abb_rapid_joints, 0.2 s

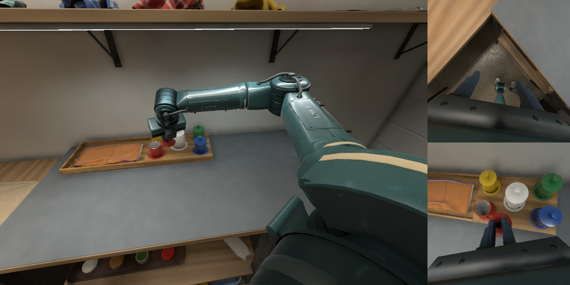R joints 97 49 -101 97 -116 70 67, 592 -272 133, 52 -13 -85, -23 -97 1, 14. L joints 78 59 -70 120 -97 98 59, 417 240 139, 14 0 -99, 0 -100 0, 80. Torso joints 398. Base. Head -42 36. Camera 95 -58 482, 60 -54 -59, -67 -74 0
T_ROB_R: MoveAbsJ [97.5,49.0,-100.8,96.9,-115.7,70.3,67.3], vmax, fine, tool0;
T_ROB_R: g_MoveTo 14.2;
T_ROB_L: MoveAbsJ [78.5,58.7,-70.0,120.1,-97.3,97.7,59.3], vmax, fine, tool0;
T_ROB_L: g_MoveTo 79.5;
Set_torso [397.8];
Set_base [0.0,0.0,0.0];
Set_head [-41.9,35.9];

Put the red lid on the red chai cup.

T_ROB_R: MoveAbsJ [96.4,45.5,-100.6,93.9,-116.3,69.4,66.8], vmax, fine, tool0;
T_ROB_R: g_MoveTo 9.1;
T_ROB_L: MoveAbsJ [78.4,58.7,-70.1,120.1,-97.3,97.6,59.3], vmax, fine, tool0;
